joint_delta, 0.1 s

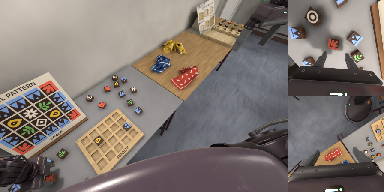R joints -4 143 -5 89 -80 53 94, 394 -499 1283, 0 0 -100, 0 100 0, 110. L joints 86 94 -124 122 -56 -19 23, 267 387 866, 0 1 -100, 100 0 0, 60. Torso joints 813. Base. Camera 123 -20 1515, 56 -17 -81, -28 -96 0

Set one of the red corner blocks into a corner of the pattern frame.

R496501501498501500501500 L483538499472529518394500 B500500500
